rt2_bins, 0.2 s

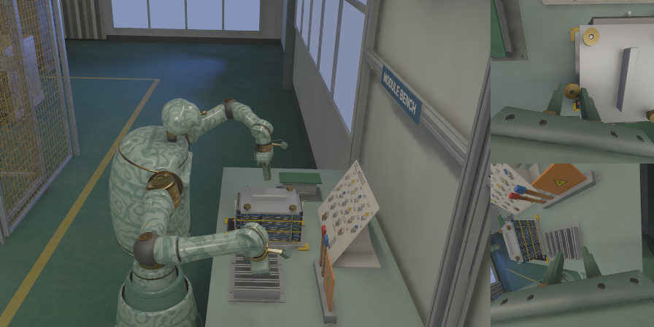R 421 -491 246, 26 52 -81, 1 -84 -54, 34. L 482 168 218, 14 -4 -99, -30 -95 0, 28. Base. Camera 288 -1688 1155, 5 90 -43, 100 -4 2

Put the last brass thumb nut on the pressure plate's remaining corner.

0 128 128 128 128 128 128 177 99 120 128 128 128 125 212 128 128 128
